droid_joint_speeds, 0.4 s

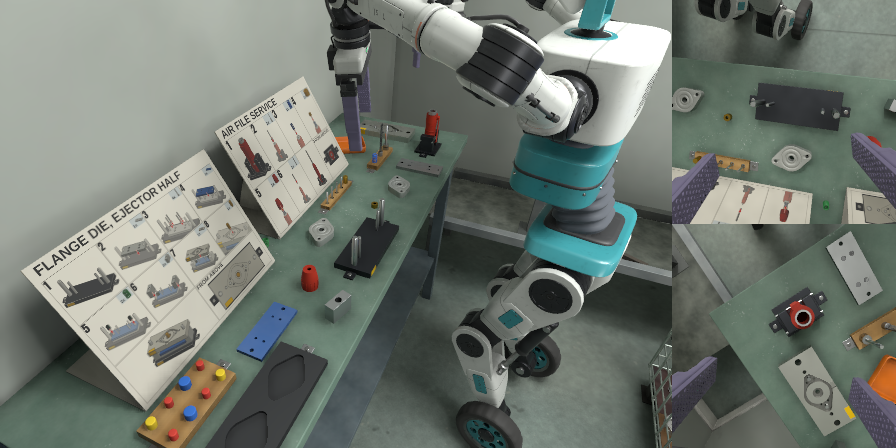R joints 110 36 -93 79 -75 102 -108, 520 -219 279, 0 0 -100, 47 88 0, 128. L joints -2 117 17 98 130 -97 44, 359 408 330, -1 -18 -98, -46 87 -15, 128. Torso joints 353. Base. Camera -125 1102 706, 50 -63 -59, -79 -62 -1

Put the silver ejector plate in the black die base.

[0.00, 0.00, 0.00, 0.00, 0.00, 0.00, 0.00, 0.00, 0.70, -0.55, -0.63, 0.25, -0.01, -0.12, 0.59, 0.00, 0.000, 0.000, 0.000, 0.000]
